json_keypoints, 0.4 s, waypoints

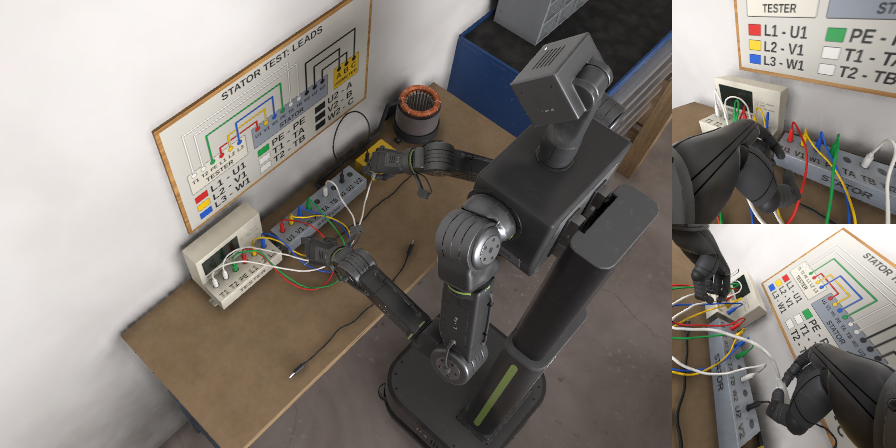R 440 48 1029, 45 0 -89, 70 62 35, 1, tips 18 28 90, 16 47 91, 6 37 53, -8 36 47, -18 35 43. L 430 244 958, 46 -55 -70, -77 -64 0, 8, tips 15 -24 91, 15 -54 91, 6 -37 62, -8 -34 55, -18 -33 50. Base. Camera -181 824 2383, 37 -38 -85, -72 -70 1
{"right": {"points": [385.9, 48.8, 1136.4, 432.7, 41.9, 1025.6, 447.5, 55.0, 1033.1], "thumb": [18.4, 28.3, 90.5], "index": [15.7, 46.7, 91.3], "middle": [5.6, 37.5, 53.1], "ring": [-8.4, 36.2, 47.0], "little": [-18.1, 34.7, 43.0]}, "left": {"points": [374.4, 310.3, 1041.6, 419.1, 235.2, 958.1, 440.7, 253.4, 958.1], "thumb": [14.7, -24.4, 90.7], "index": [14.8, -53.9, 91.3], "middle": [5.6, -36.6, 62.0], "ring": [-8.2, -33.6, 55.1], "little": [-17.7, -32.6, 49.7]}, "base": [0.0, 0.0, 0.000]}

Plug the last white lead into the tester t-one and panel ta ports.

{"right": {"points": [484.4, 64.3, 1159.8, 492.8, 107.4, 1047.6, 507.8, 119.2, 1055.2], "thumb": [17.8, 45.6, 79.5], "index": [18.6, 31.7, 81.9], "middle": [5.6, 37.0, 53.3], "ring": [-8.6, 36.1, 46.7], "little": [-17.7, 34.3, 43.3]}, "left": {"points": [374.7, 310.2, 1041.5, 419.4, 235.2, 958.0, 440.9, 253.2, 958.0], "thumb": [14.5, -24.3, 90.7], "middle": [5.6, -36.6, 62.1], "little": [-17.4, -32.6, 49.8]}}
